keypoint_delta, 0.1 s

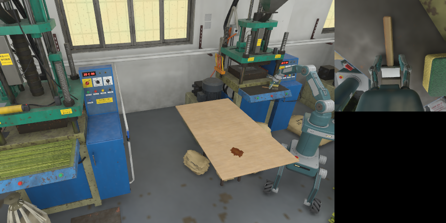R 1181 1050 2251, -31 94 15, 41 -1 91, 38. Base. Camera 1147, 0 52 85, 100 0 0

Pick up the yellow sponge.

R500500500 B500500500
